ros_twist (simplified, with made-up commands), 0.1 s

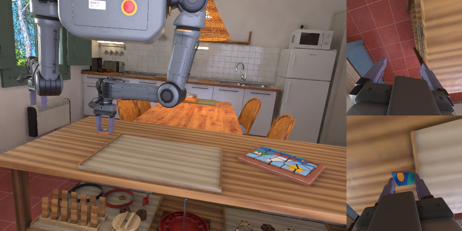R 247 105 66, 0 0 -100, -23 -97 0, 53. L 389 495 133, 0 0 -100, -57 -82 0, 94. Base. Camera -872 -200 423, 97 -1 -23, 0 -100 7

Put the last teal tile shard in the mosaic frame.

right_twist: {linear: {x: 0.075, y: -0.194, z: 0.022}, angular: {x: 0.03, y: 0.03, z: 0.18}}
right_gripper: {position: 0.049}
left_twist: {linear: {x: 0.000, y: 0.000, z: 0.000}, angular: {x: 0.00, y: 0.00, z: 0.00}}
left_gripper: {position: 0.094}
cmd_vel: {linear: {x: 0.000, y: 0.000}, angular: {z: 0.00}}
